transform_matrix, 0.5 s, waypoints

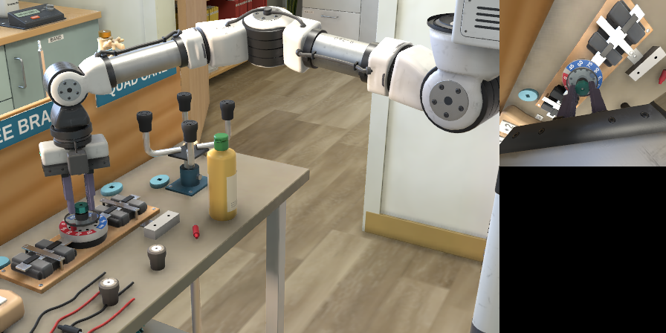R 814 277 80, -1 0 -100, -56 -83 0, 23. Base. Camera -46 991 641, 52 -75 -41, -82 -57 -1
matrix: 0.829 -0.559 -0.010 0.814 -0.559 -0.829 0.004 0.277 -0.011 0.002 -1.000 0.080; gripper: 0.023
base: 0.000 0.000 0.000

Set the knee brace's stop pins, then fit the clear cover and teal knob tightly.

matrix: -0.057 -0.998 -0.005 0.815 -0.998 0.057 -0.003 0.274 0.003 0.004 -1.000 0.081; gripper: 0.000
